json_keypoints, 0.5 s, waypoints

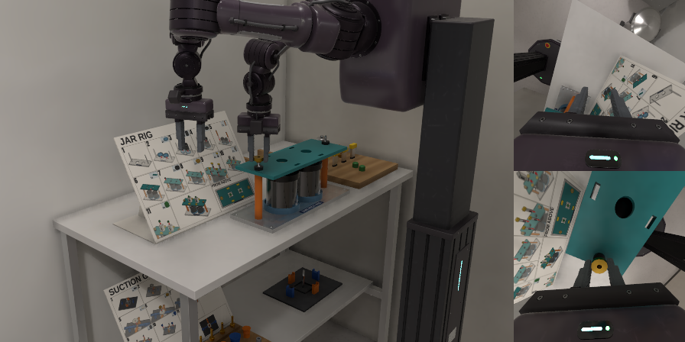R 380 111 174, 0 0 -100, -87 -50 0, 29. L 432 315 243, 0 -1 -100, 94 34 0, 42. Base. Camera -578 1242 653, 61 -72 -33, -76 -65 0
{"right": {"points": [380.4, 110.8, 294.2, 401.6, 123.2, 174.2, 359.3, 99.0, 174.2]}, "left": {"points": [431.6, 315.6, 362.9, 460.9, 325.3, 242.9, 402.5, 304.2, 243.0]}, "base": [0.0, 0.0, 0.000]}

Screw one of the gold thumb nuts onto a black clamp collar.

{"right": {"points": [380.3, 110.3, 286.1, 394.2, 118.1, 166.1, 366.7, 102.4, 166.1]}, "left": {"points": [431.5, 315.8, 362.9, 460.8, 325.4, 242.9, 402.4, 304.3, 243.0]}}
